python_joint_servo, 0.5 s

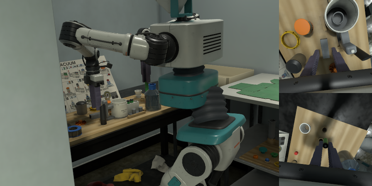R joints 109 48 -109 113 -80 81 -26, 421 -207 141, 0 0 -100, -100 4 0, 17. L joints 106 30 -120 96 102 -67 -50, 474 144 77, 0 0 -100, -93 35 0, 42. Torso joints 294. Base. Camera -576 1148 512, 59 -76 -25, -80 -60 -6
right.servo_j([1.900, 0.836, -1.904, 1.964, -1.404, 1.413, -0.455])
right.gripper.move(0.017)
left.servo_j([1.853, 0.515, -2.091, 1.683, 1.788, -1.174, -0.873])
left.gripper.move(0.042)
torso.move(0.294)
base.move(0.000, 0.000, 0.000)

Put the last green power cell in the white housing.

right.servo_j([1.942, 0.516, -1.806, 1.961, -1.289, 1.413, -0.150])
right.gripper.move(0.000)
left.servo_j([1.852, 0.515, -2.091, 1.684, 1.787, -1.173, -0.873])
